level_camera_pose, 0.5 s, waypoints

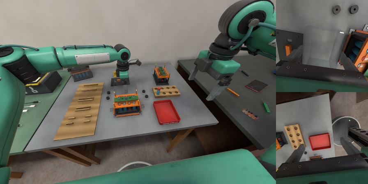R 246 241 275, 0 100 0, 14 -1 -99, 110. L -82 394 461, 0 100 0, 15 0 -99, 110. Base. Head -8 45. Camera 457, 0 71 71, 100 0 0
R562560319500600500514499401110 L479599365500600500515500401110 B500500500 E500500

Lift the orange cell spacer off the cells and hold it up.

L480579360500600500515500401110 E501500
